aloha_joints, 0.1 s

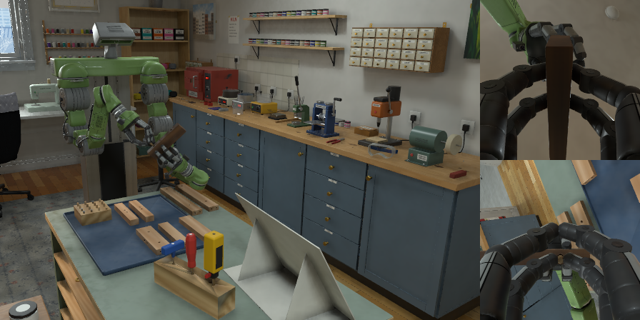R joints -6 -7 77 80 152 144 -88, 534 -32 317, 46 51 -73, -35 -64 -68, 0, tips 19 -7 146, 18 6 146, -18 10 147, -18 -10 147. L joints 2 20 -5 76 -82 110 -13, 525 26 279, 0 -73 68, 94 -23 -25, 12, tips 19 13 145, 18 -15 145, -18 -15 145, -18 13 145. Torso joints 680. Base. Camera 2185 -688 747, -80 54 -28, 56 83 2
[0.027, 0.352, -0.087, 1.326, -1.438, 1.919, -0.235, 0.10, 0.019, 0.013, 0.145, 0.018, -0.015, 0.145, -0.018, -0.015, 0.145, -0.018, 0.013, 0.145, -0.110, -0.126, 1.339, 1.388, 2.659, 2.512, -1.540, 0.00, 0.019, -0.007, 0.146, 0.018, 0.006, 0.146, -0.018, 0.010, 0.147, -0.018, -0.010, 0.147, 0.680, 0.000, 0.000, 0.000]

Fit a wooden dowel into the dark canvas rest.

[0.027, 0.352, -0.086, 1.327, -1.438, 1.919, -0.235, 0.00, 0.019, -0.028, 0.115, 0.018, 0.040, 0.090, -0.018, 0.041, 0.088, -0.018, -0.041, 0.093, -0.125, -0.131, 1.324, 1.403, 2.662, 2.494, -1.522, 0.00, 0.018, -0.006, 0.146, 0.018, 0.002, 0.145, -0.018, 0.005, 0.144, -0.018, -0.004, 0.144, 0.680, 0.000, 0.000, 0.000]
